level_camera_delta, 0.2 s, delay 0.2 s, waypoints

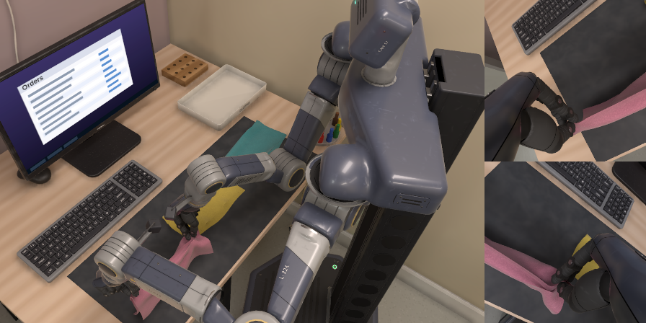R -90 976 625, 25 94 -24, -76 34 56, 0, tips 12 42 122, 25 48 125, 6 61 122, -10 43 56, -22 42 51. L -211 978 470, 31 94 -16, 76 -34 -55, 0, tips 14 -39 122, 23 -48 125, 6 -52 121, -10 -43 56, -22 -41 51. Base. Camera 1843, 3 74 67, 100 -4 0

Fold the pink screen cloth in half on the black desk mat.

R490505507500500501500t506519491i494486494m500495498r499500499l501500500 L491506506501500501500t504478490i496514493m500502499r500500500l501501501 B500500500
